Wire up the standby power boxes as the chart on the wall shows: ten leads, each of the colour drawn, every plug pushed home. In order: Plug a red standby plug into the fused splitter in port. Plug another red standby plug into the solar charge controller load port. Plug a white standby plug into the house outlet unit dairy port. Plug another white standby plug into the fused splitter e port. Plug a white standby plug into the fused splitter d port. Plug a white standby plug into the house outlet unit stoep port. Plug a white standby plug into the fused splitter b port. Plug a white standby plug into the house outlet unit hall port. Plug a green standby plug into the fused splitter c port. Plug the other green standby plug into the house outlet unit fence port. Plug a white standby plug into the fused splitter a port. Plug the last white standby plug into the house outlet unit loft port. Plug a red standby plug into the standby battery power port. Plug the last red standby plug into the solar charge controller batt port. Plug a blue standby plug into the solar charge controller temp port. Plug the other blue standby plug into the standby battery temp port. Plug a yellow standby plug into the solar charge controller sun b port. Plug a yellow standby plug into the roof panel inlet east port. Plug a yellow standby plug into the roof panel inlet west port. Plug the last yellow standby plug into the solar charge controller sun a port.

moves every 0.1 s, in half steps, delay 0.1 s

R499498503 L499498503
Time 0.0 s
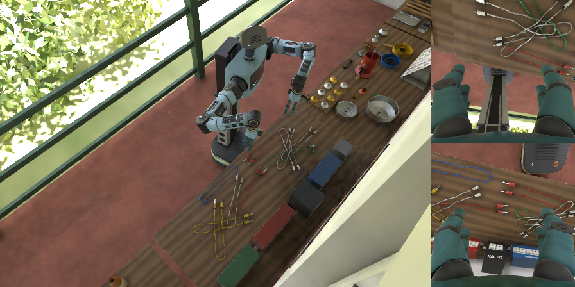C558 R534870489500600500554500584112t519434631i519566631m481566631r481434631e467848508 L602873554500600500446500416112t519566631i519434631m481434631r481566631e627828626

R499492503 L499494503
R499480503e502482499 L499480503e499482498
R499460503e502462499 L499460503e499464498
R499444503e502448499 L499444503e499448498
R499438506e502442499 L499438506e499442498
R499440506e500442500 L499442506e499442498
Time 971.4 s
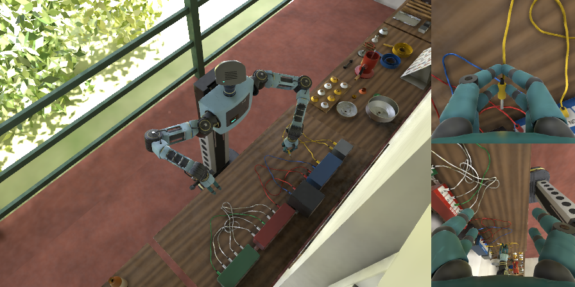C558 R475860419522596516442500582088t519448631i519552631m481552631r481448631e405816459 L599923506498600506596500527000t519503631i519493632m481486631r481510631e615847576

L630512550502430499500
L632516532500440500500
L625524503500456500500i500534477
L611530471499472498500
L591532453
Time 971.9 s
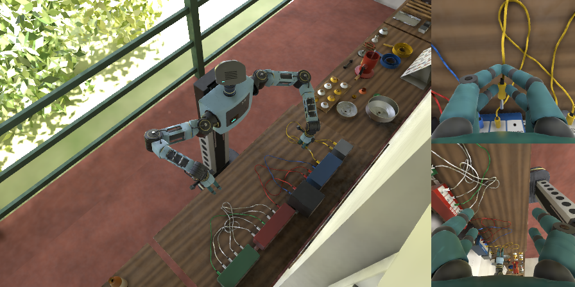C558 R475860419522596515442500582088t519448631i519552631m481552631r481448631e405816459 L625926515495600505574500568000t519503631i519493632m481486631r481510631e614846583

L571530448501494497500
L549522455
L533516466
L519510478
hold
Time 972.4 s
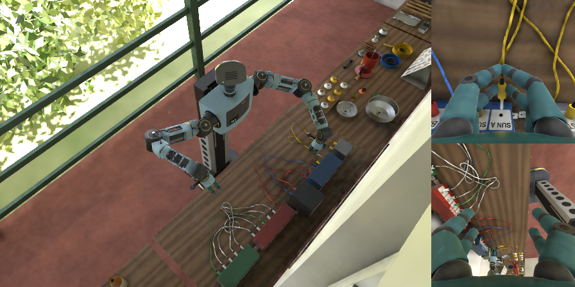C558 R476860418522596515442500582088t519448631i519552631m481552631r481448631e405816459 L640932506494600505569500573000t519503631i519493632m481486631r481510631e614850569

hold
hold
hold
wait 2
L503498501
L506496498
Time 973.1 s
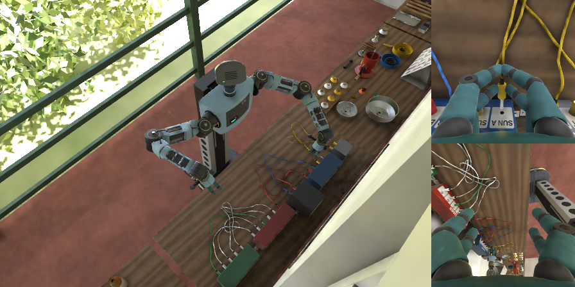C558 R475860419522596516442500582088t519448631i519552631m481552631r481448631e405816459 L641933504495600505569500572000t519503631i519493632m481486631r481510631e613851566

L507496496
L507496496
L507498496
L507498493
L511498491
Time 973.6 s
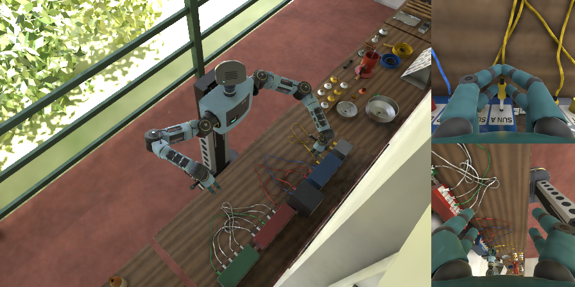C558 R475860419522596516442500582088t519448631i519552631m481552631r481448631e405816459 L643932503495600505569500572000t519503631i519493632m481486631r481510631e613851565

L512496489
L512496489
L511496488
L512496489
L513498487
